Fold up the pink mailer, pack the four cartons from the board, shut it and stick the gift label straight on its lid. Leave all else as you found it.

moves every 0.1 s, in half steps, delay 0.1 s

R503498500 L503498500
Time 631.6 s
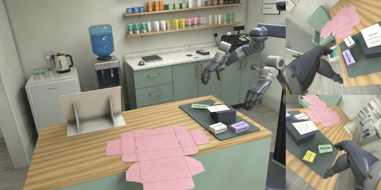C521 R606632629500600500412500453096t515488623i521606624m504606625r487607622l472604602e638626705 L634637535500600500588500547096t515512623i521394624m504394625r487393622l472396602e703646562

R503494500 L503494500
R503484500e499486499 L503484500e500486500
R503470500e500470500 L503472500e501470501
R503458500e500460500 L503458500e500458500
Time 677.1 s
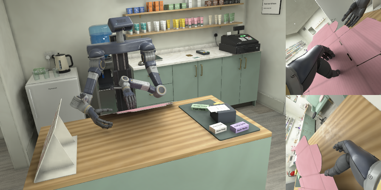C521 R438658572597518518507548413088t515495624i521599626m504598625r488599622l472599605e379660661 L461673636511591459476542587051t515486625i521420625m504420625r488420622l473418609e518669698

R566498519e514510505
R568498521
R566500519 L501502501499500499500t500500499
R565498518
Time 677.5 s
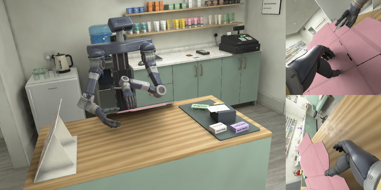C521 R451658574597515518508550414088t515495624i521599626m504598625r488599622l472599605e383662662 L461673636511591459476542587051t515486625i521420625m504420625r488420622l473418609e518669698

R545498513
hold
hold
hold
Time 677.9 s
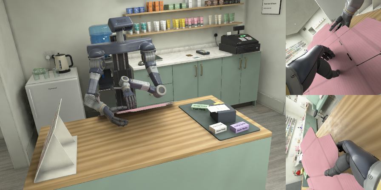C521 R461658577597515518508550414088t515495624i521599626m504598625r488599622l472599605e386663662 L461673636511590459476543587051t515486624i521420625m504420625r488420622l473418609e518669698

hold
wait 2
R504500501 Lt501500501
hold
R501498501
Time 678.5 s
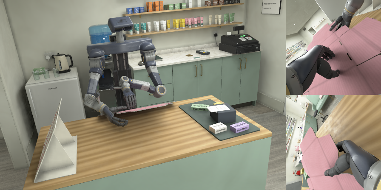C521 R460658577597515518508550414088t515495624i521599626m504598625r488599622l472599605e386663662 L461673636511590459476543587051t515486624i521420625m504420625r488420622l473418609e518669698

hold
Lt501500500
L503502500504500501500
L504500496517500505500
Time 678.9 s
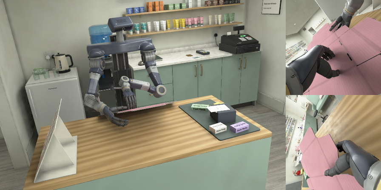C521 R461658577597515518508550414088t515495624i521599626m504598625r488599622l472599605e386663662 L461673636511591459476542587051t515486625i521420625m504420625r488420622l473418609e519669698

R502500504500498500500t500503501r500498500l500499501 L504500493530500508500
R500502508499492501500t500511502i500496501m500497500l500498501 L504502490534500510500
R498502511500488503500t500505500i500501500m500495500r500496500l500500501 L502502491536500508500
R498500514500486503500t500511501i500495501m500497500r500496500l500496502 L504504493536500508500t500499500
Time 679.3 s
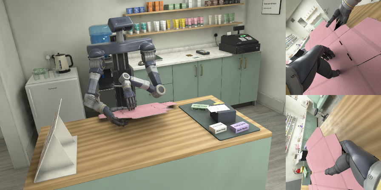C521 R460658578596516521511550414081t515501625i521597626m504596625r488597622l472597606e386663662 L461673635505598480474521594051t515486625i521421625m504421625r488420622l473418609e516667694

R498500517499484501500t501519500i500489501m500496500 L503508494530502508500m500499500e496484478
R498502517499484501500t502533498i499481502m500493500l500497501 L501520499517502505500t499500500i500499500
R499502516499486501500t501526497m500494500 L500528503507500501500
R501500517499486501500t499482499i500504499m500497500r500495500l500496501 L500528506506500500500m500498501
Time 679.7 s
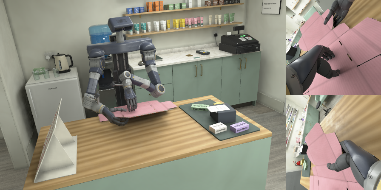C521 R459659581593517532520550416048t516526625i520587627m504590625r488594622l473593608e385661660 L461673634500600495473505596050t515486625i520422625m504421624r488420622l473418609e515664690

R501502514499484501500t498477500i501501497m500497500r500493500l500497501 Li501498501
R499504513500484503500m500498500 Li501498501
R496500523499486501500t500495499i501495498 Lm500498502
R490494547493490502500i501495499 Li501497501
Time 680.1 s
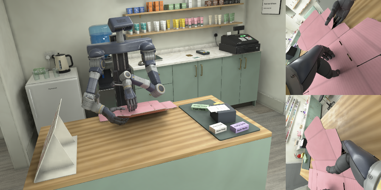C521 R459660585589518543529550418065t515508624i521589625m504586625r488587622l473587610e385659658 L461673634500600495473505596050t515486624i520422625m504421624r488420622l473418609e515664690

R482492562484492499500t500497500i501497500m500502500r500502500l499504499e480530544 Lm500497502
R482494559474488496500
R486498549468486493500t500495500i500499501m500504500r500504500l499506498 Li501496501
R487502542467486495500 Li502496501m500497502
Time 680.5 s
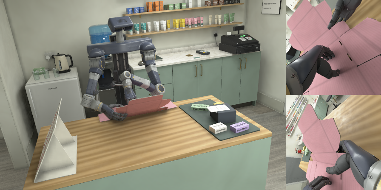C521 R455659597586523546536537415070t515505624i522592624m504588625r488588622l473590609e382664666 L461673634500600495473505596050t515486624i521421625m504421625r488420622l473418609e515664690

R486502536469486496500t500495500i499499501m500505500r500505500l500504498
R489502530472484499500 Lt499501500m500496502
R490504526472484499500t500495500i499498502m500505500r500505500l500505498 L500528503
R490504523472484499500 Li501496501
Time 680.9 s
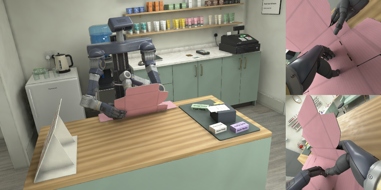C521 R452660604581532549546516413080t515500624i521598624m504593625r488594622l473592608e382669672 L461673634500600495473505596050t515486624i521421626m504421625r488420622l473418609e515664690

R490504520472482501500t500495500i500497502m500505500r500505500l499507497
R490504518473480506500
R489502515475480510500t500495500i500498502m500505500r500505500l500504498 Lt499502500i501495500
R491502513477478514500
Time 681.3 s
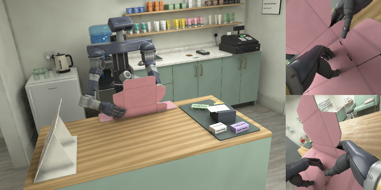C521 R449661608574544551557499418090t515495624i521602625m504598625r488599622l472599605e382669674 L461673634500600496473504596050t515485624i521421626m504421625r488420622l473418609e515664690

R489502512478476515500t500496499i500498501m500505500r500505500l500503498 Lm500496501
R491502510478476515500l500502499
R490500508477476517500t501497500i500498501m500504500r500504500l500503499 Lm500495502
R490500508477474517500 Lt499502501
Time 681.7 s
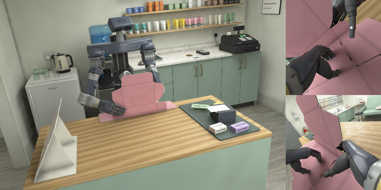C521 R446661610560560553570492429096t515491624i521605624m504603625r488604622l472601604e380666669 L461673634500600496473504596050t515486624i522420626m504421625r488420622l473418609e515664690

R492500506478474515500t500498500
R493502502481472515500t500499500 Li500497500
R493502499480472517500t500499500i501498501m500501500r500501500l499502499e487470467 Lt499503501
R494500500480474517500
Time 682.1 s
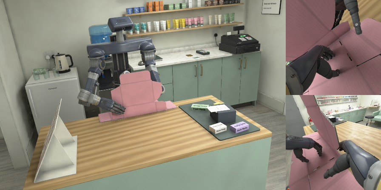C521 R443661611542575551584490446096t515488623i521605624m504605625r488606622l472602603e378661663 L461673634500600496473503596051t515486624i522419626m504421625r488420622l473418609e515664690

R493500502478474515500
R494502503478474515500l500501499 Li500499499
R497502503478474515500 Lm500494501
R497502503477474514500
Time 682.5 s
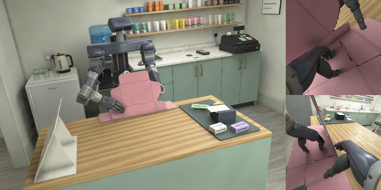C521 R441662611524587544593492465096t515488623i521607624m504606626r488607622l472603603e376656658 L461673634500600496473503596051t515486625i522418625m504421625r488420622l473418609e515664689

R497502503479478511500i500495502 Li499502501
R499502501488488508500i500494502 Lm500493502
Li499503500
Lt499503500i500503500m500494502
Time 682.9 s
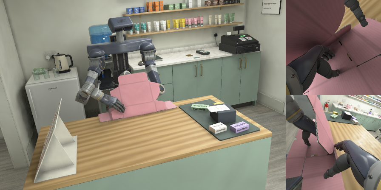C521 R441662611513593535597494478096t515488623i521606624m504606626r488607622l473601604e376653655 L461673634499600497473503596052t515486625i521418626m504420625r488420622l473418609e515664689

hold
Rt500501501i500497501m500499500r500498500l499502499 Li500503500
R501500499508508497500t500504501
R503500497518518492500t500510503i500495502m500497501 Li500504500
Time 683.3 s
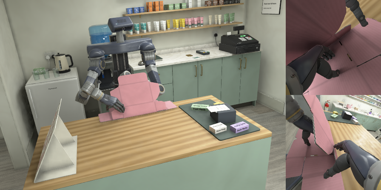C521 R441662611514593535597494477096t515488623i521603625m504606626r488606622l472601604e376653655 L461673634499600496473503596052t515486624i521419625m504420625r488420622l473418609e515664689

R504500496522522490500t500501500i500501500m500499500
R504500496524524492500
R504500496525524490500
R504500496524524489500 Li499504500
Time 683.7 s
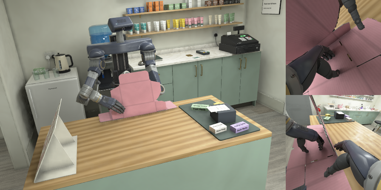C521 R442661611527584547591493460096t515491624i520605624m504604626r488605622l472602604e377655657 L461673634500600496473503596052t515487624i521419625m504421625r488420622l473418609e515664689

R507500495522524490500i501499501 Lt500502501i499505500m500493503
R507500495522524490500t500503501i501497501m500499500l500498501
R507500495521524489500t500505501i501500500m500496500r500496500l500497502 Li500505500
R507500493518526492500
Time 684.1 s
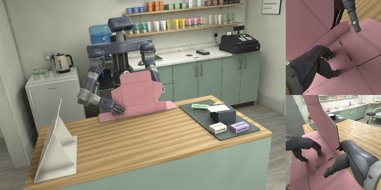C521 R444661610543572554582495442096t515491624i521604625m504604626r488605622l472600605e378659661 L461673634500600496473504596050t515486625i520422625m504420625r488420622l473418609e515664689

R507498493518528495500m500496500r500496500e497514519 Li501501500m501493502
R508498491518530495500t500504501i500496501m501500500r500496500 Li501500500
R508500491518530495500t500506502i500495502 Li500499500
R507500490518528495500t500507502i500495502m500499500l500499500 Lt500504500i500498500m500492502r500499500l500499500
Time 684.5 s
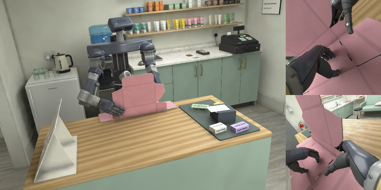C521 R446660608558562552567501425090t515496625i521601626m504600626r488599622l472599605e378663665 L461673634500600496473504596049t515486625i521423625m504420625r488420622l473418609e515664689

R500504482518526500500t500506501i500497501 L502512504504504498500t499513500i500488500m500482501r500491500l500494500
R494508468519524509500t500505501 L506492503504506498500t500525498i500476499m500473500r500483500l500487498
R488510457518522516500t500505500i500497500m500498500r500499500 L511484499500514500500t500532496i500478499m500464496r500481500l500484495
R483512453517520520500t500505500i500497500m500498500l500500501 L514484499497528500500t500520497i500488500m500482497
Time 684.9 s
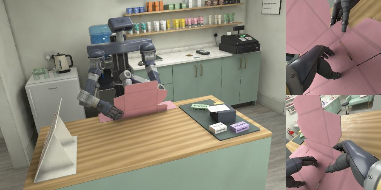C521 R445662601566557549551514415079t516504627i521597627m504599626r488598622l472598605e378664667 L462672634500600498476502597085t515502624i521406626m504399626r487408622l472408608e515664689

R481510461510512528500t500506500i500497501m500498500 L517490502499536499500t500505499i500497500m500500499r500491499l500492496
R476508473502502534500t499487498i500506499m500499500l500496502 L520496499500536500500t500496502i500497500m500509502
R476508479496496537500t499494498i500497499m500492500r500492500l501491503 L520498496500536500500m500508502r500497500e538502521
R476506481496494537500t500499498i500494499m500488500r500489500l501493503 L520498496500536500500
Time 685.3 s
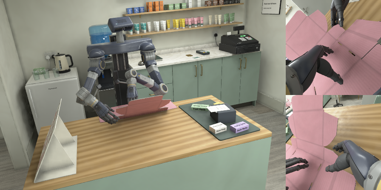C521 R440664593556568548540529413079t515503627i521597627m504597625r488597622l472596607e376657659 L466670633500600498502502600096t515513623i521397625m504393625r487396621l472398603e521664692

R485506487495492536500t500504499i500493499m500488500r500489500l500490502 L520498496500536500500
R494506495490490534500t500506499i500493499m500489500r500490500 L520500496499536501500
R504504504490488534500t500508499i500492499m500495500r500496500l500495500e502468474 L520500496499536501500
R510502507490486532500t500508500i500491500m500496500r500496500l500498500 L520498496501536501500
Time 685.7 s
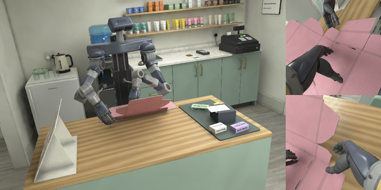C521 R436666590532582547537535414063t515507625i520587626m504582626r488583622l472584610e376649652 L469670632500600498530502595096t515511623i521396625m504395626r487395622l472397603e528665696

R509502505493490523500t501513499i500494500m500495499 L515498498500524500500
R504502504496496510500t500499500i501499500m500499500r500499500
Rt500499500i501499500r500499500 L500500503500502500500
Rt499497500
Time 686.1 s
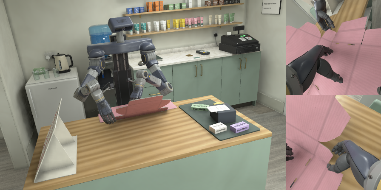C521 R437667591518588545537536415049t516515624i521581625m504579625r488581622l472583610e377644648 L472670631499600498544502590096t515511623i521396625m504395626r487395622l472397603e531664698

Ri500499500
R504500504496496510500 L508500500500510500500
R509502508493490523500 L515500498500526500500
R510502507494492522500 L520498496500534500500
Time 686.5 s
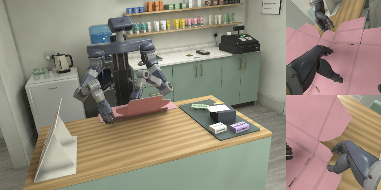C521 R437668591512589544537537415051t515514624i521580626m504580626r488581622l472583610e377644648 L473670631499600498549502587096t515511623i521396625m504395626r487395622l472397603e532664698

R506500503496496510500 L520498496500536500500
R500500503 L520500496500536500500
L518498495500536500500e522480493
L520498496500536500500
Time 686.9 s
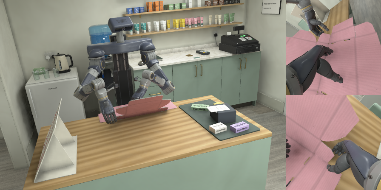C521 R438668592504591542537538415051t515514624i521580626m504580626r488581622l472583610e378642646 L477670630499600499571502570096t515511623i521396625m504395626r487395622l472397603e536662698

L520500496500536500500
L518502498501534501500
L515506498501532501500
R493500526491500498500 L510522498500520500500
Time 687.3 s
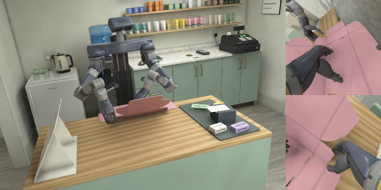C521 R438668592504591542537538415051t515514624i521580626m504580626r488581622l472583610e378642646 L481670629498600500587502549096t515511623i521396625m504395626r487395622l472397603e539658696

R482500559480500495500 L506538500499508499500
R479498580475500491500e453562570 L500532503
R485496586474500487500e460564580 L500524506
R505496578472498483500
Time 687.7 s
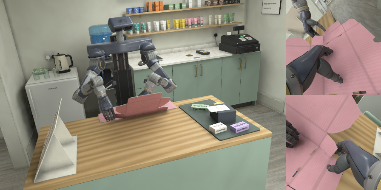C521 R434668604509596527538522410051t515514624i521581625m504580626r488581622l472583610e371651656 L482674628498600498590503543096t514511623i521396625m504395625r487395622l472397603e539659697

R526494572471498482500 L500522503t501499501m500501501
R548492557471500482500i500499500
R564492539470500486500 Lt501498501
R572494516468500490500i500499500
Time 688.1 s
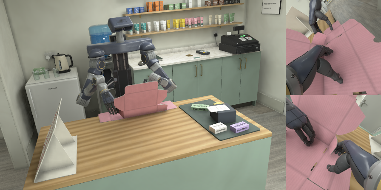C521 R442666617523597505539495408051t515514624i521580625m504580626r488580622l472583610e370665674 L482674628498600497590503543096t514511623i521396625m504396625r487395622l472397603e539659697

R573498496466500493500e529520518 Lt501498501
R571508478470500494500
R565516467479500497500
R538490473487500499500 Lt502497501
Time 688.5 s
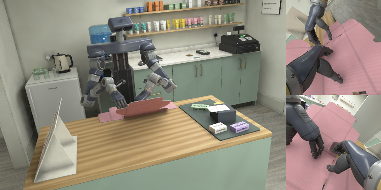C521 R457667614527595483538473412050t515514624i521578625m504580626r488580622l472583610e377671679 L482674628498600498590503543096t514511623i521396625m504395625r487395622l472397603e539659697

R505446488 Lm500501502
R484420499i500501500 Lm500501502
R480416501i500502500e487456440
R487442502i500501500e489464455
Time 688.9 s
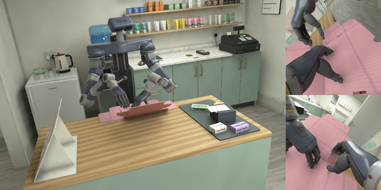C521 R458655612528594479538469413051t515514624i521579625m504580626r488580622l472583610e378666670 L482674628498600497590503543096t515511623i521396625m504395625r487395622l472397603e539659697

R496476502
Lt501496501
hold
hold
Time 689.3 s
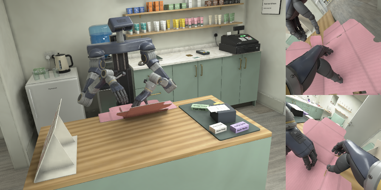C521 R457650612528594479538469413051t515514624i521580625m504580626r488580622l472583610e377661664 L482674628498600497590503543096t515511623i521396625m504395625r487395622l472397603e539659697

hold
R499500499 Lm500502502
R498502496
hold
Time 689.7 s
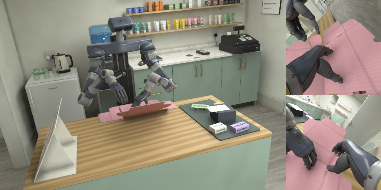C521 R457650612528594479538469413051t515514624i521580625m504580626r488580622l472583610e377661664 L482674628498600497590503543096t515511623i521396625m504395625r487395622l472397603e539659697

Lt502495502
hold
hold
hold
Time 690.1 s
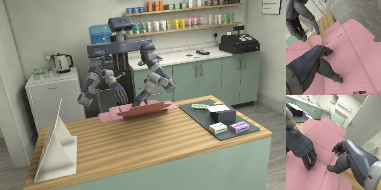C521 R457650612528594479538469413051t515514624i521580625m504580626r488580622l472583610e377661664 L482674628497600497590503543096t515511623i521396625m504395625r487395622l472397603e539659697

L500524500m499503501 B499500500
L501524499506500497500 B498500500
L501524496t501495501 B497500500
L503522494 B495500500
L504522490 B493499500
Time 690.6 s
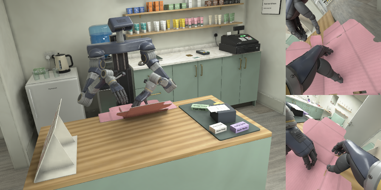C521 R457650612528594479538469413051t515514624i521580625m504580626r488580622l472583610e376662665 L482674628497600498591503542096t516511623i521396625m504395625r487395622l472397603e539658697

L505522488 B492499501
L504522487 B492499501
L506524484t501494501 B491499500
R500500500 L506524481 B489499500
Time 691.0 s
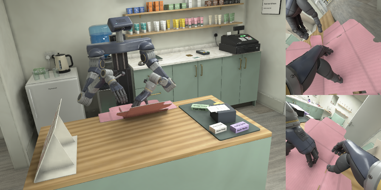C521 R456650616528594479538469413051t515514624i521580625m504580626r488580622l472583610e375662668 L482674628498600498590503543096t515511623i521396625m504395625r487395622l472397603e538657699

L506522478m499503502 B488499501
L506522478t501494501 B488499501
L507524477t501495501 B487499501
L507524474 B486499501
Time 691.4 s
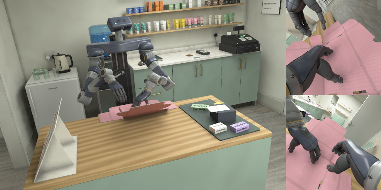C521 R455650620528594479539469413051t515514624i521580625m504580626r488580622l472583610e374662673 L482674628497600498590503543096t515511623i521396625m504395625r487395622l472397603e536655701

L509524473 B485499501
L509524473t500496501m499505502 B485499500
L508524470503500497500 B484498500
L508524470 B484498501
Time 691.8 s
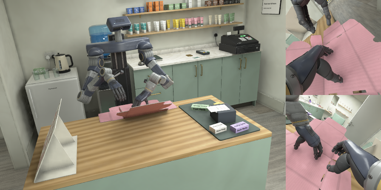C521 R453650627528594479539469413051t515514624i521580625m504580626r488580622l472583610e372662679 L482674628497600498590503543096t515510623i521396625m504394625r487395622l472397603e533652703

L508524470m498505501 B484499501
L508524470e496482480 B483499501
L511524470 B483499501
L511524470t499494501 B484498501
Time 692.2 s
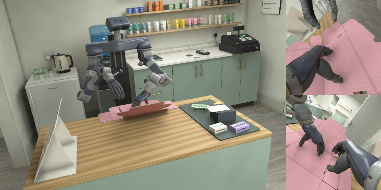C521 R450650633528594479539469413051t515514624i521580625m504580626r488580622l472583610e370662685 L482674628497600498591504542096t516512623i521396625m504396625r487395622l472397603e530647706

L511524470 B484498501
L511524470 B484499501
L510524471 B484499501
L510524471 B485499501
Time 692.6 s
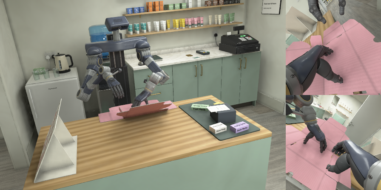C521 R448650640528594479539469413051t515514624i521580625m504580626r488580622l472583610e367662692 L482674628497600498591503542096t515511623i521396625m504395625r487395622l472397603e526643708

L509524473 B486499501
L509524475 B486499501
L510524477503500497500m498505502 B487498500
L509524478m498506502 B488499500
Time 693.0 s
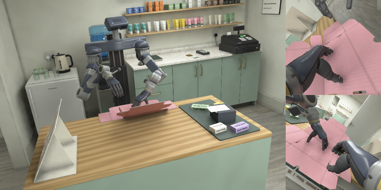C521 R447650646528594479539469413051t515514624i521580625m504580626r488580622l472583610e365662698 L482674628498600498590503543096t515510623i521396625m504395625r487395622l472397603e521638710

L507524480 B489499501
L506524481 B490499501
L506524484 B491499500
L505524486 B492500500
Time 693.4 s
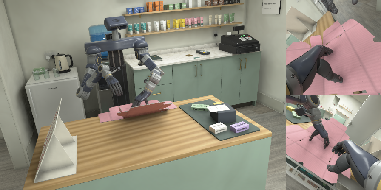C521 R445650651528594479540469414051t515514624i521580625m504580626r488580622l472583610e364662702 L482674628498600498591503542096t515510623i521396625m504395625r487395622l472397603e516634711

L505524488 B493500500
L505524491 B494499500
L505524494 B496499501
L503524497 B497500501
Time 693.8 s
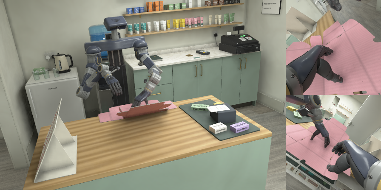C521 R444650654528594479540469413051t515514624i521580625m504580626r488580622l472583610e363662705 L482674628497600498591503542096t515510623i521396625m504396625r487395622l472397603e513631712

hold
Lm499505502
L503524503
hold
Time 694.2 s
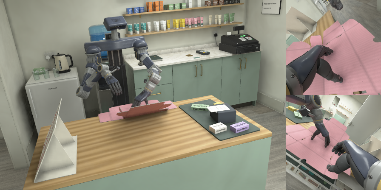C521 R444650655528594479540469414051t515514624i521580625m504580626r488580622l472583610e362662706 L482674628498600498591503542096t515510623i521396625m504395625r487395622l472397603e512630712

hold
R491526522489502501500t500497500i500503500m500503500r500503500l500503500 L500510500500500500500
R484552545476504500500t500488500i500512500m500512500r500512500l500510498 L500520500
R484548550476504497500t500480500i500520500m500519500r500519500l500516496 L500524503m498505500
R491530537483502498500t500477498i500520499m500523499r500523499l500517493e520548621 Lt497495500m498503500
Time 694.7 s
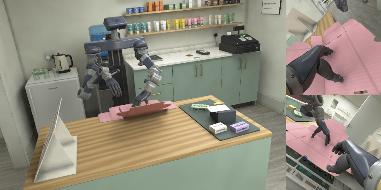C521 R442656659527592471538462416058t515511625i521584626m504584626r488584622l472586609e362670719 L482673627497600497591504542096t517510623i521396625m504397626r487395622l472397603e512630712

R493526523489502501500i500512499m500515499l500512495e516526590 Lt497496500m499503500
R494522516490502499500i500507499e508516575 L501524501
R495518517490502499500m500502500e486504557 L501524501
R494520519490502499500l500501500e456488533 Lt497494501m500502500
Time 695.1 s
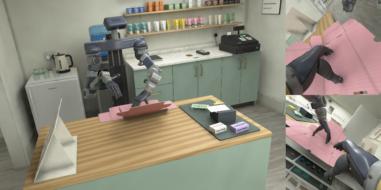C521 R440661665528587460536452420096t515488623i521604625m504605625r488607621l472604603e366678742 L482674627498600497591503542096t516511622i521396625m503397625r487395622l472397603e512630712

R494524519489502501500e431476513
R494534527486502501500e411460503 Lt497493502
R493546537482502500500e404450505 Lt496493502m500501501
R495554541480502498500e421452504
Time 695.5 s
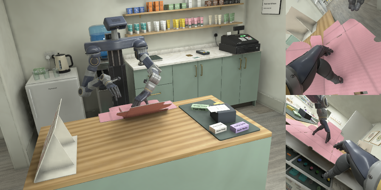C521 R438666669528583451535444425096t515488623i521604625m504606625r488607621l472603603e352672746 L482674627498600497591503542096t516512622i521396625m504397625r487395622l472397603e512630712

R517566537480500495500e452466476 Lt496494501
R543578530481498494500e483478423 Lt496494501m500500501
R559580521483496492500e518496408 Lm501499501
R564576512484496491500e544516437 Lt496494501
